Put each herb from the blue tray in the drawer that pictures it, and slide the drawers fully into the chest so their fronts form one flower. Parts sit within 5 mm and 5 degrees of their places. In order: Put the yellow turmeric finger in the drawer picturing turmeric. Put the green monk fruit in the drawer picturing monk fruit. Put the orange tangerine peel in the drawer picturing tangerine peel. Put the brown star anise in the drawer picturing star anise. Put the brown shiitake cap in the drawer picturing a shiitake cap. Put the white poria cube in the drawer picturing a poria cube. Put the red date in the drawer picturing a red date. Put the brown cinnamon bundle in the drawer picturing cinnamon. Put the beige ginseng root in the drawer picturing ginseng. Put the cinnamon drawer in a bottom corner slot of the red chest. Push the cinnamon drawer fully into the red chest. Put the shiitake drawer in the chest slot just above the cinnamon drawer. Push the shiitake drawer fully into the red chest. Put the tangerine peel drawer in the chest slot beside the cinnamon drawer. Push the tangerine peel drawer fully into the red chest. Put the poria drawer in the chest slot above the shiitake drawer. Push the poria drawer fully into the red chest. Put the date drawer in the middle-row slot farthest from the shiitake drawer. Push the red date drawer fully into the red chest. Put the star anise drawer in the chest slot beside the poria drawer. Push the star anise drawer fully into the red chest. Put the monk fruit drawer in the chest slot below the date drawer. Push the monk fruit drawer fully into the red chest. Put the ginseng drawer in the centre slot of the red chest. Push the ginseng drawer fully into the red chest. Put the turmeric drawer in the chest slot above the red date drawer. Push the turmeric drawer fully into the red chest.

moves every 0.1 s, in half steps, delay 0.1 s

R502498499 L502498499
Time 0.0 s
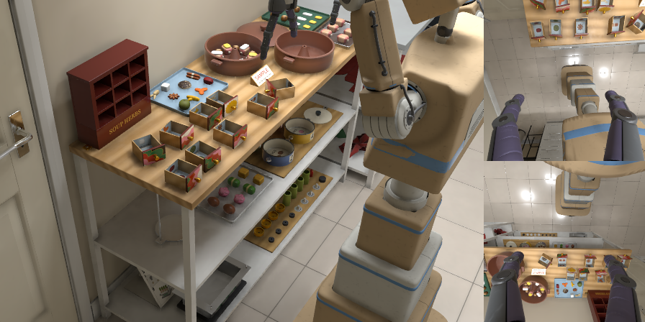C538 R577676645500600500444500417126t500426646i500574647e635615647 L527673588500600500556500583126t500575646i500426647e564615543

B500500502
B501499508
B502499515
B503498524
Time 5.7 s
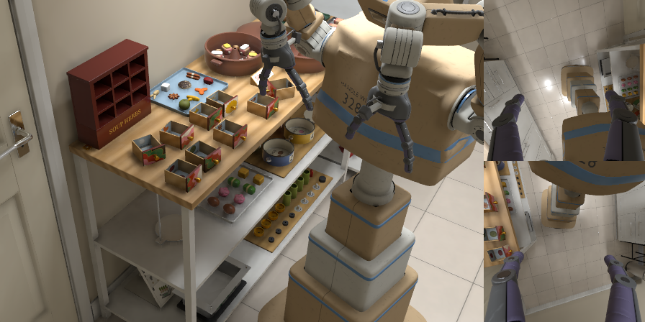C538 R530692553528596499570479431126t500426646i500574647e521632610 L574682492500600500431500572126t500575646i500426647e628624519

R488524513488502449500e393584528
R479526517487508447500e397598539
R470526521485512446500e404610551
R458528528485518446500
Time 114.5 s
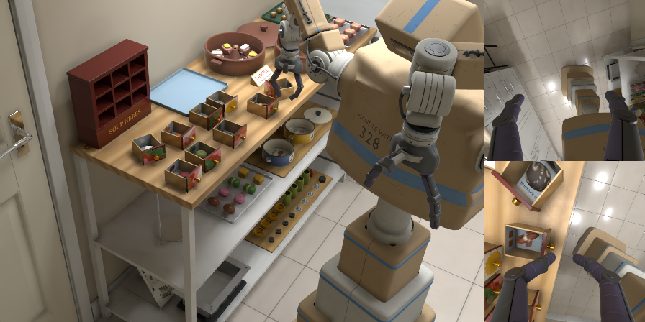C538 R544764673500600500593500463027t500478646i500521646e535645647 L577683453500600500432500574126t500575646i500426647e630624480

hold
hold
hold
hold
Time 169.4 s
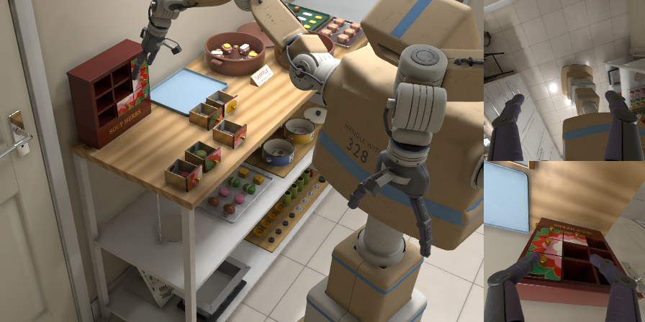C538 R431730649465593513465500406079t500453646i500549647e508652623 L564673427500600500433500574126t500575646i500426647e618615452

R564530413500506500500t500499500i500496500
R558540404500506500500t500508500i500486499
R553544406499506498500t500499500i500503500
R553544406499506498500
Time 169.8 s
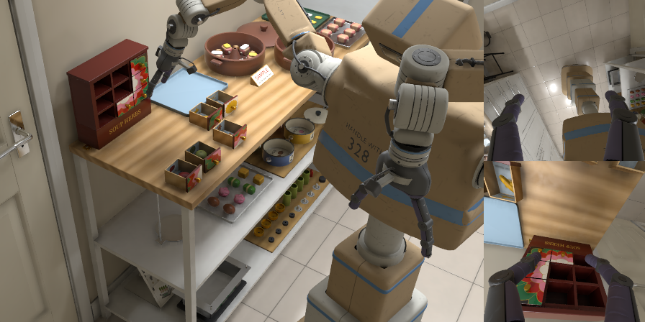C538 R443737631464592515461500408066t500456646i500539647e518648628 L565673426500600500433500574126t500575646i500426647e618615452

R554542404498506499500
R553540406498506499500
R556542405498506499500
R553542406499508498500
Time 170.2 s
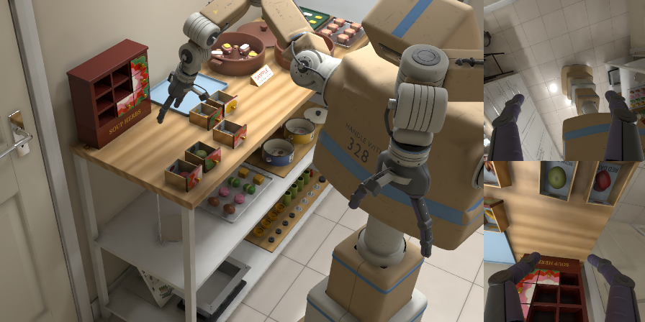C538 R454746612465592517456500410075t500454646i500546647e516651628 L565673426500600500433500574126t500575646i500426647e618614452

R553544406501508498500
R551542406500506500500e426566468
R550540412500506500500e425588464
R539534436e441586466
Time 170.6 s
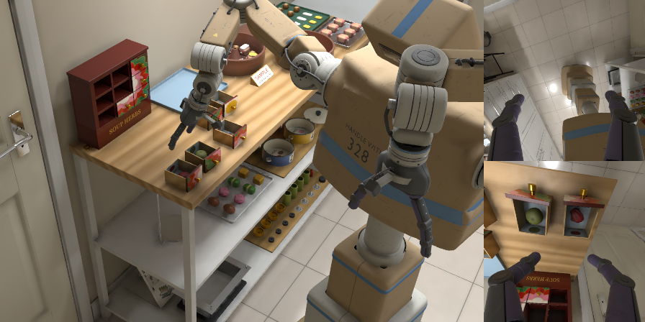C538 R464755593467592518452500412076t500453646i500546647e503660623 L564673426500600500433500574126t500575646i500426647e618615452

R525528459498504499500e461562473
R515520475499504502500e472526474
R516520479e472498466
R516524479
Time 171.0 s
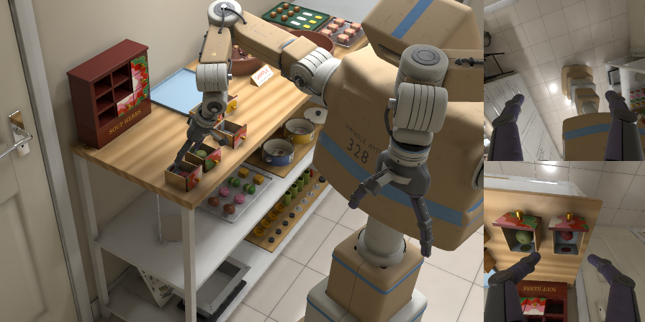C538 R468761585467592519449500414076t500453646i500546647e494673617 L565672427500600500433500574126t500575646i500426647e618615453

R511528482498500499500e477476463
R506524491e485488471
hold
hold
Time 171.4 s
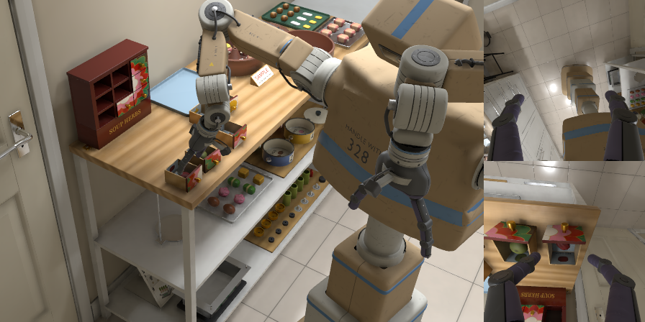C538 R470767582467592519449500414076t500453646i500546647e489669610 L564673426500600500433500574126t500575646i500426647e618615452

R504496499
hold
R504504499
R502514501
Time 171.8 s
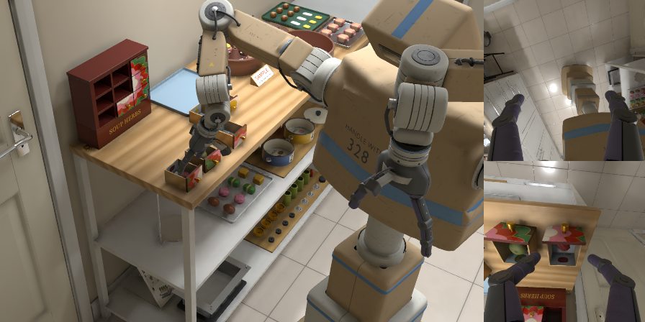C538 R470767582467593519449500414076t500453646i500546647e489669610 L565672426500600500433500574126t500575646i500426647e618615453

R501526502
R501536502500500500500
R504538501
R502530499
